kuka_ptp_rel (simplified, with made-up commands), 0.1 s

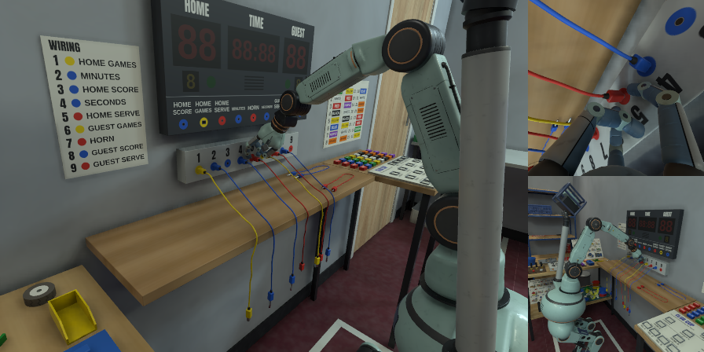R joints 4 10 100 7 22 -9, 598 -33 992, 61 -1 -80, 80 0 61, 39, tips 0 29 102, 24 13 147, -23 13 147. Torso joints 154. Base. Camera -92 719 1262, 62 -72 -32, -74 -67 5

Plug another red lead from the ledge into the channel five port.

GRIP(42.6)
